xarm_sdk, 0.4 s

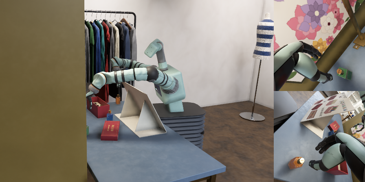R 416 -173 157, 0 0 -100, -1 100 0, 30, tips 12 18 104, 18 61 106, 3 61 105. L 683 409 171, 0 0 -100, -99 -10 0, 54, tips 13 -7 105, 17 -73 106, 4 -74 105. Base. Camera 670 1953 707, -18 -95 -27, -98 18 3
right.set_servo_cartesian([416.2, -173.0, 156.6, -179.9, 0.0, -179.5])
right.set_gripper_position(318)
right.move_thumb(12.5, 18.0, 104.1)
right.move_index(17.6, 60.7, 105.5)
right.move_middle(3.3, 60.8, 105.0)
left.set_servo_cartesian([682.6, 409.4, 171.1, -179.9, 0.0, -84.2])
left.set_gripper_position(569)
left.move_thumb(12.7, -6.8, 104.8)
left.move_index(17.2, -72.8, 105.6)
left.move_middle(3.7, -73.9, 105.4)
base.move(0.0, 0.0, 0.0)

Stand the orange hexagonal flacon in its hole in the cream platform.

right.set_servo_cartesian([416.3, -173.1, 156.6, -179.9, 0.1, -179.5])
right.set_gripper_position(320)
right.move_thumb(12.6, 18.4, 104.2)
right.move_index(17.6, 60.1, 105.5)
right.move_middle(3.3, 60.9, 105.0)
left.set_servo_cartesian([682.4, 409.3, 152.2, -179.8, 0.0, -84.2])
left.set_gripper_position(382)
left.move_thumb(12.7, -16.0, 104.8)
left.move_index(18.1, -63.9, 105.7)
left.move_middle(3.7, -64.4, 105.4)
base.move(0.1, -0.2, 0.0)
